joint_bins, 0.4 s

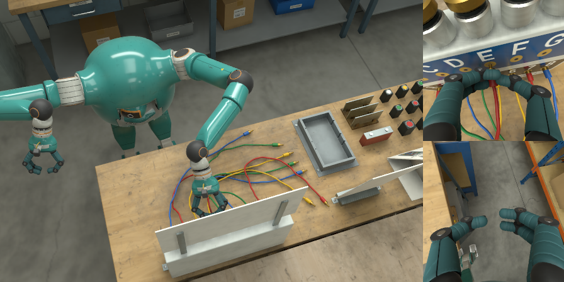R joints 163 111 -96 137 -87 105 -25, 395 -369 1099, 49 -30 -82, -27 -95 18, 18, tips 0 -18 129, 12 17 131, -12 17 130. L joints 140 59 -101 87 -104 59 -40, 718 134 1067, 73 -2 -68, -21 -96 -19, 0, tips 0 12 130, 12 2 126, -12 -13 132. Torso joints 386. Base. Camera 1156 -19 2390, -47 16 -87, 31 95 0

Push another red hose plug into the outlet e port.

128 128 128 128 128 128 128 38 128 128 128 128 128 128 128 128 128 126 125 129 121 130 127 123 0 128 127 128 128 128 128 128 129 128 128 128 128 128
